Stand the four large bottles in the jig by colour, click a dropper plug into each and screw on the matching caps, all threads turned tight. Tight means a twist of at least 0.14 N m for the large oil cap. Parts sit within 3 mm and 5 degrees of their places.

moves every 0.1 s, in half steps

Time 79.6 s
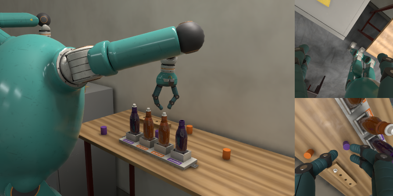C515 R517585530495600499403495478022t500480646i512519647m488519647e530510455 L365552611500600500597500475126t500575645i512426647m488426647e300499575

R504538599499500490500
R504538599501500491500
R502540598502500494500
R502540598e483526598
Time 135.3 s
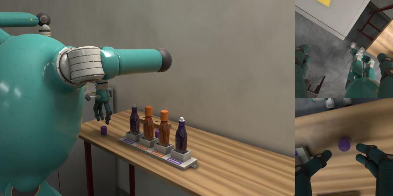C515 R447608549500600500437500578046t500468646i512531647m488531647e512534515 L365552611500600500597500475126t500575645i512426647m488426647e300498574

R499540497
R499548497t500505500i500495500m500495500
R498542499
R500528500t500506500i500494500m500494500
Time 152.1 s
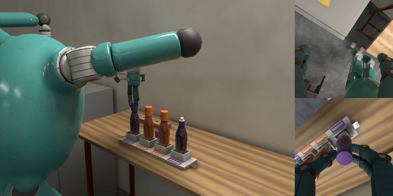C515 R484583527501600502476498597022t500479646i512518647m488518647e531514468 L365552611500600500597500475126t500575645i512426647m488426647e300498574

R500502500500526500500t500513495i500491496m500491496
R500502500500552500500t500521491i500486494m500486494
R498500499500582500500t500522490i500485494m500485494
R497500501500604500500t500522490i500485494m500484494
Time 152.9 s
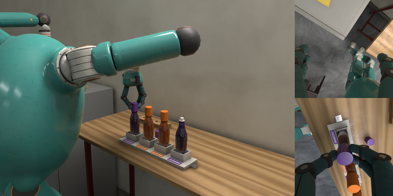C515 R484584527503600500588498548019t500482645i512517646m488518646e530513471 L365552611500600500597500475126t500575645i512426647m488426647e300498574

R499502502502604501500
R499500502500590500500
R499500502500570500500
R499500502500550500500
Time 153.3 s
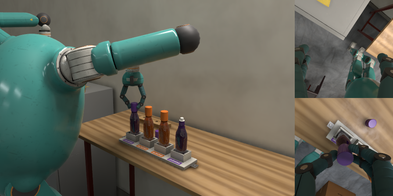C515 R484584528502600499600498491019t500482645i512515646m488519647e530512472 L365552611500600500597500475126t500575645i512426647m488426647e300498574

R500500500500528500500
Ri500488495m500481493
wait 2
Rt500511496i500494498m500490497
Rt500501500i500499500m500499500
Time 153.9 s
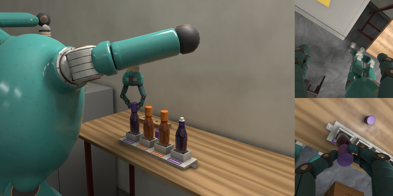C515 R484584528502600499599498483019t500482645i512515646m488520647e530511472 L365552611500600500597500475126t500575645i512426647m488426647e300498574

Rt500498500i500501500m500501500
Rt500497500i500503500m500502500
R500500500t500497500i500504500m500503500
Rt500495500i500509500m500505500
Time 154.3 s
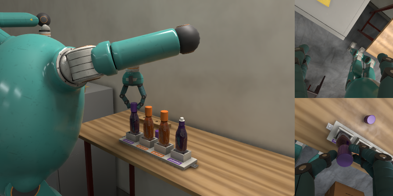C515 R484584528502600498599498483025t500478645i512518646m488523647e530511472 L365552611500600500597500475126t500575645i512426647m488426647e300498574

Ri500508500
Rm500502499
hold
R500494500m500499500
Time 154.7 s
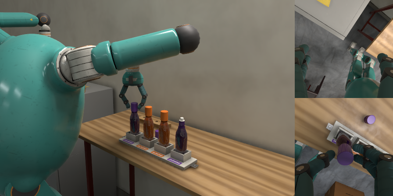C515 R484584528502600498598498483034t500474645i512525646m488525646e530511472 L365552611500600500597500475126t500575645i512426647m488426647e300498574

R500486500
R502472501500498500500t500494500i500506500m500506500
R506456502500496500500m500506500
R523456508502478501500
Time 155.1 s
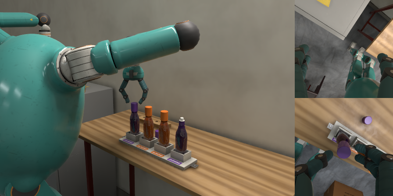C515 R485577528502600499599498486043t500470645i512529646m488530647e529509470 L365552611500600500597500475126t500575645i512426647m488426647e300498574

R557474519501446503500
R583498526501424503500t500499500
R593518528501416503500e506520480
R584542527501422503500
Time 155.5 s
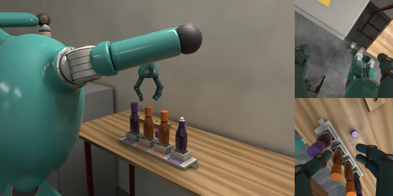C515 R502577534500600500592500539045t500468645i512531646m488531647e530511465 L365552611500600500597500475126t500575645i512426647m488426647e300498574

R564568522500438500500
R543586515501456498500
R525592509501474498500
R512586503501488498500
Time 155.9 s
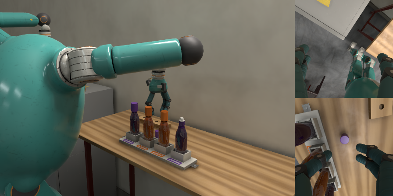C515 R510596536500600500578500563046t500468645i512531646m488531647e532520466 L365552611500600500597500475126t500575645i512426647m488426647e300498574

R504574500
R500558500e501522510
R500540500500500500500
R500522500
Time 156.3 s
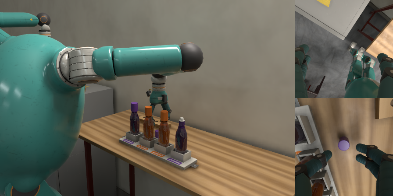C515 R511607536500600500577500564046t500468645i512531646m488531647e532526468 L365552611500600500597500475126t500575645i512426647m488426647e300498574

hold
hold
hold
R500512500
R500526500
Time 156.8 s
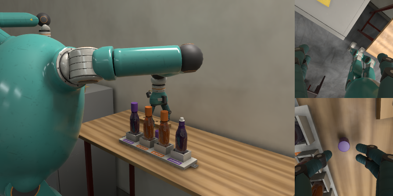C515 R510608536500600500577500564046t500468645i512531646m488531647e532527468 L365552611500600500597500475126t500575645i512426647m488426647e300498574

R498542499
R497548501t500504500i500497500m500496500
R497542501t500505500i500496500m500495500
R500528500t500505500i500496500m500495500
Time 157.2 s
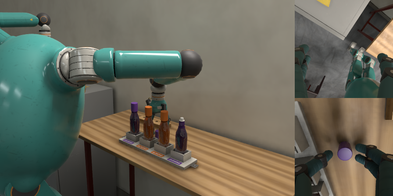C515 R510617536500600500577500564041t500471645i512529646m488528647e532532470 L365552611500600500597500475126t500575645i512426647m488426647e300498574

R500514500t500505500i500496500m500495500
R500504500t500505500i500496500m500495500
Rt500505500i500496500m500495500
Rt500505500i500496500m500495500
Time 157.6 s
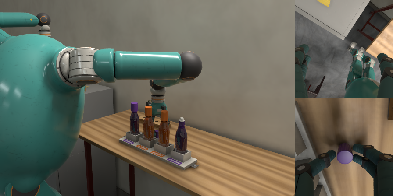C515 R510619536500600500577500564030t500477645i512524646m488523647e532533470 L365552611500600500597500475126t500575645i512426647m488426647e300498574

Rt500505500i500496500m500495500
Rt500505500i500496500m500495500
Rt500501500i500496500m500498500
Rt500499500i500496501m500500499
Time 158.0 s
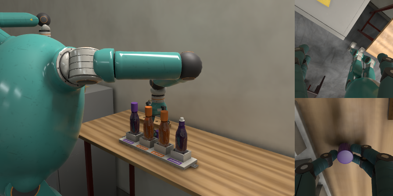C515 R510619536500600500577500564023t500480646i512520646m488520647e532533470 L365552611500600500597500475126t500575645i512426647m488426647e300498574

Rt500501499i500501500m500499499
R500490500t500509497i500497499m500494498
R501476498500496500500t500515495i500493497m500490497
R507456493500478500500i500491497m500489497
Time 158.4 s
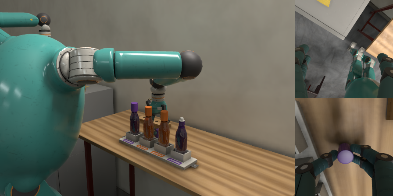C515 R510617536500600500576500564020t500482645i512520646m488519646e532532469 L365552611500600500597500475126t500575645i512426647m488426647e300498574

R514442485500454500500
R522432476500430500500i500491497m500489497e500452462
R528430470503412499500t500512495m500488496e498450451
R530430467503402499500t500514494i500489496m500487496
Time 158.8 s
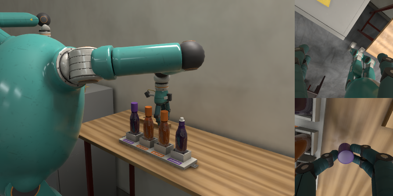C515 R515603532500600501539499592020t500483645i512519646m488519646e532523461 L365552611500600500597500475126t500575645i512426647m488426647e300498574

R531434465500400500500t500516494i500488496m500486496
R531436465500400500500m500485495
R530438464500400500500i500488496
R528442463502398501500
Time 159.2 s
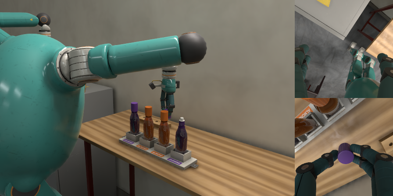C515 R521589524499600502467498594019t500483645i512519646m488519647e531517449 L365552611500600500597500475126t500575645i512426647m488426647e300498574

R526444462502398501500e488476455
R524448458500400500500e485476453
R521452456500400500500e485480457
R518460452499400502500e485486457
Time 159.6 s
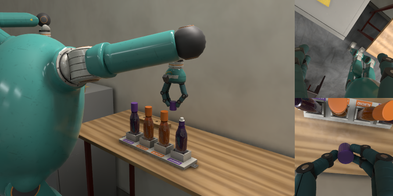C515 R526578515497600502412497547019t500483645i512519646m488519647e527512439 L365552611500600500597500475126t500575645i512426647m488426647e300498574

R516462449499398502500
R510470443499398502500
R503480438500400500500
R498490432500400500500
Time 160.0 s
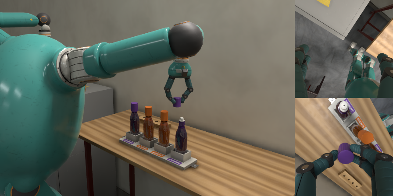C515 R528571503496600499403496475019t500483645i512519646m488519647e523510429 L365552611500600500597500475126t500575645i512426647m488426647e300498574

R494498427500402500500
R493502432500412500500
R493506444500428500500
R495508464498450499500
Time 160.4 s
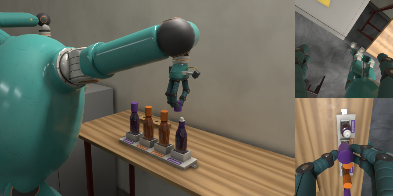C515 R527571489498600497437496422019t500483645i512519646m488519647e515508417 L365552611500600500597500475126t500575645i512426647m488426647e300498574

R497510479498470499500
R499508490499486502500
hold
R500500500500500500500
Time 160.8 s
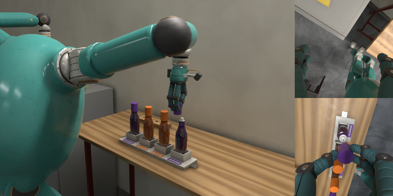C515 R527572486498600496449496414019t500483645i512519646m488519647e514507414 L365552611500600500597500475126t500575645i512426647m488426647e300498574

hold
R503500499
R510506495
R518514490502500501500
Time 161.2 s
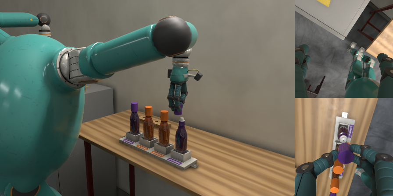C515 R528573485498600496449496414019t500483645i512519646m488519647e514507414 L365552611500600500597500475126t500575645i512426647m488426647e300498574

R520524491
R515532495503500499500
R507532497
R501528498
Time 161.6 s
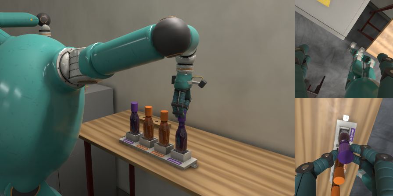C515 R531579484498600498449497414019t500483645i512519646m488519647e513508414 L365552611500600500597500475126t500575645i512426647m488426647e300498574

R500522500
R500516500500504500500
R502510501500524500500
R501506498500550500500
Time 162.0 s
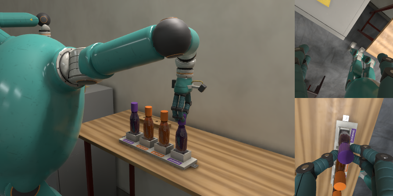C515 R531582484498600498443497418019t500483645i512519646m488519646e514508414 L365552611500600500597500475126t500575645i512426647m488426647e300498574

R501506498500582500500
R501506498500604500500
R501506498500614500500
R499506497500616500500
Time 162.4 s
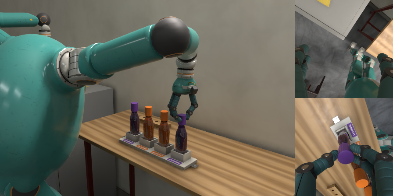C515 R531582484497600500404498473019t500483645i512519646m488519646e513508413 L365552611500600500597500475126t500575645i512426647m488426647e300498574

R499506497500618500500
R499506497502618501500
R498506496502618501500
R498506496499616502500
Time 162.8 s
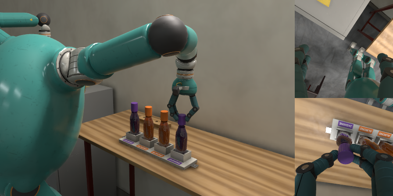C515 R531582483499600503417497555019t500483645i512519646m488519646e511507411 L365552611500600500597500475126t500575645i512426647m488426647e300498574

R497506498499616502500
R496506500500618500500
R497506501500618500500e500506496
R497506501502616501500
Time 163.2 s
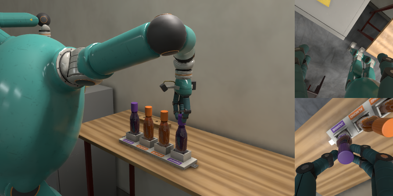C515 R530582483501600503486498599019t500483645i512519646m488519646e510507411 L365552611500600500597500475126t500575645i512426647m488426647e300498574

R496506502502616501500
R497506501499616502500
R498506503499616502500
R498506503500618500500
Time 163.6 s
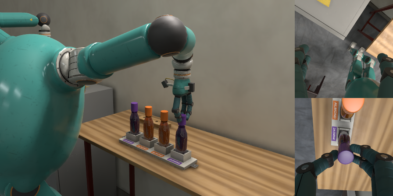C515 R530582483502600501565497576019t500483645i512519646m488519646e511507411 L365552611500600500597500475126t500575645i512426647m488426647e300498574

R498506503500618500500
R499506502500618500500
R501506503500616500500
R501504503502616501500
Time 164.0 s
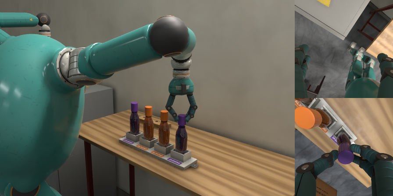C515 R529582483503600499600497501019t500483645i512519646m488519646e512507412 L365552611500600500597500475126t500575645i512426647m488426647e300498574

R501504503502618501500
R502506504500618500500
R502504504499616502500
R502504501500612500500
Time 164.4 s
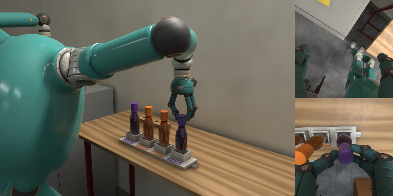C515 R530582484501600498567497426019t500483645i512519646m488519646e513508414 L365552611500600500597500475126t500575645i512426647m488426647e300498574

R502504501500594500500
R502504501500570500500
R502504501500540500500
hold
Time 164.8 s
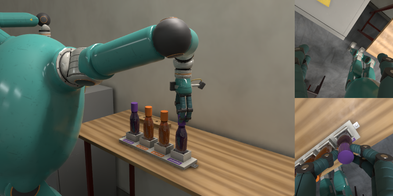C515 R530583484500600497521497402019t500483645i512519646m488519646e514508414 L365552611500600500597500475126t500575645i512426647m488426647e300498574

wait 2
Rt500508497i500494498m500493498
R500502500t500501500i500499500m500499500
Rt500498500i500501500m500501500
R500502500500496500500t500497500i500503500m500503500
R500502500500476500500t500496500i500504500m500504500
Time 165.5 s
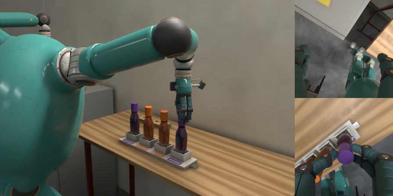C515 R530583484500600497523497403024t500480645i512521646m488521647e514508414 L365552611500600500597500475126t500575645i512426647m488426647e300498574

R497502501500450500500t500493500i500506500m500505500
R497500501500420500500i500504500
R498500499500396500500i500501500m500502500
R498500496500386500500t500499500
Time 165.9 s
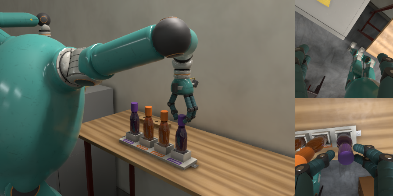C515 R530583484502600498576497435035t500474645i512525646m488525647e513508414 L365552611500600500597500475126t500575645i512426647m488426647e300498574

R498500496500384500500
R499500497500384500500
R499500497500384500500
R499500497500384500500
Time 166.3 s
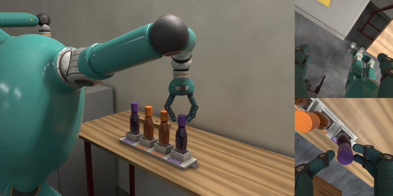C515 R529583483503600500599497515034t500474645i512525646m488525647e512507412 L365552611500600500597500475126t500575645i512426647m488426647e300498574

R499500497498384499500
R502500497498384499500
R504500498500384500500
R504500498500384500500
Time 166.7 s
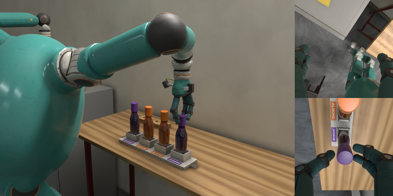C515 R530583483502600502554497584034t500474645i512525646m488525647e510506411 L365552611500600500597500475126t500575645i512426647m488426647e300498574

R503500499500384500500
R503500499499384502500
R503500499500384500500
R503500499500384500500
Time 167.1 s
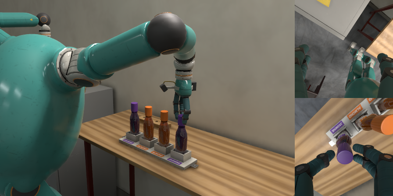C515 R530583483500600503471497596034t500474645i512525646m488525647e510505411 L365552611500600500597500475126t500575645i512426647m488426647e300498574

R502500501500384500500
R502500504500384500500
R503500502500384500500
R502500501498384499500
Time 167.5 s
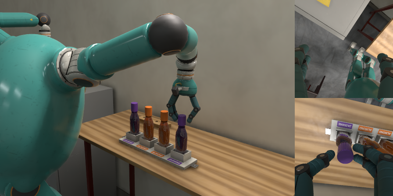C515 R531583483497600502409497541034t500474645i512525646m488525647e511506412 L365552611500600500597500475126t500575645i512426647m488426647e300498574

R501502503500384500500
R501500503500384500500
R501500503500384500500
R500500504501384498500
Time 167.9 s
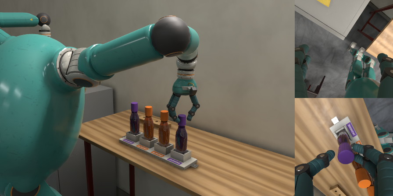C515 R531583484497600500409497458034t500474645i512525646m488525647e513507413 L365552611500600500597500475126t500575645i512426647m488426647e300498574

R498500503500386500500t500504500i500497501m500495500
R497500501500406500500t500505500i500496501
R499500502500432500500t500505500i500496500m500495500
R499500502500462500500t500505500i500494500m500494500
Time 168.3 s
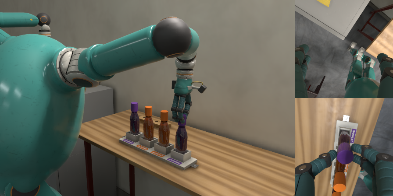C515 R531583484498600498450497413025t500479645i512521647m488521647e514508414 L365552611500600500597500475126t500575645i512426647m488426647e300498574

Rt500505500i500494500m500494500
Rt500501500i500498500m500494500
R500500500500504500500t500506498i500496498m500496498
R501502498500524500500t500513495i500491496m500492496
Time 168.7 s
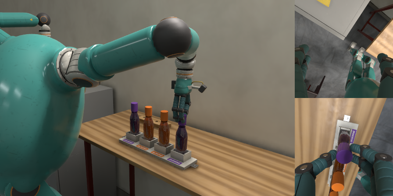C515 R530583484498600498450497414022t500480646i512519647m488518647e514508414 L365552611500600500597500475126t500575645i512426647m488426647e300498574

R501502498500550500500t500516494i500489496m500490496
R501500498500578500500t500512495i500492497m500492497
R501500498500600500500t500512495i500491497m500491497
R502500497500610500500
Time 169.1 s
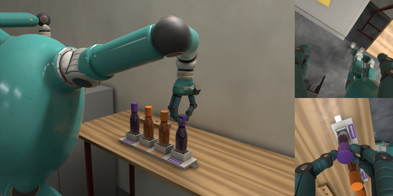C515 R531583484497600500409497458020t500482645i512519646m488518646e513507414 L365552611500600500597500475126t500575645i512426647m488426647e300498574

R502500497500610500500i500490497
R501500498500610500500e495500492
R499500497500612500500
R499500497500612500500
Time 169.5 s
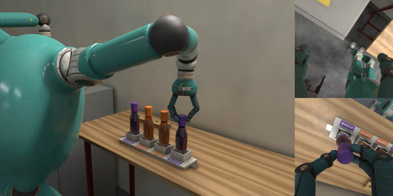C515 R531583483498600502408497538020t500482645i512519646m488518646e512507412 L365552611500600500597500475126t500575645i512426647m488426647e300498574

R498502496500612500500
R497500498500612500500
R497500498500612500500
R497500501500610500500
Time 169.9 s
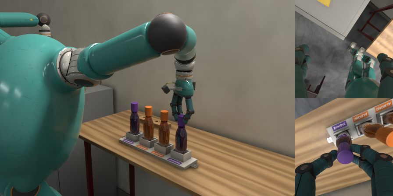C515 R530583483500600503465497594020t500482645i512519646m488518646e510506411 L365552611500600500597500475126t500575645i512426647m488426647e300498574

R497500501500610500500
R497500501500612500500
R497502501500612500500
R497502501500612500500
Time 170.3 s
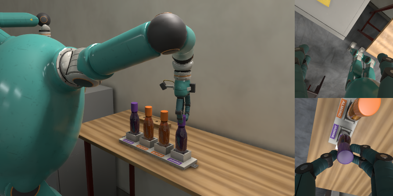C515 R530583483502600502544497590020t500482645i512519646m488518646e510506411 L365552611500600500597500475126t500575645i512426647m488426647e300498574

R496500502500612500500
R498500503500612500500
R499502502502612501500
R501502503502612501500
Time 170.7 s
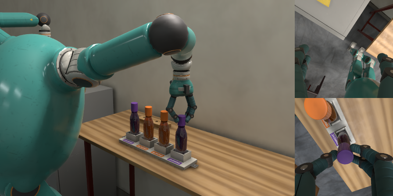C515 R529583483502600500596498528020t500482645i512519646m488518646e511506412 L365552611500600500597500475126t500575645i512426647m488426647e300498574

R501502503500612500500t500512496i500489497m500490497
R501502503500612500500t500513495
R501502503500612500500i500489496
R501502503500610500500t500515494i500487496m500488496
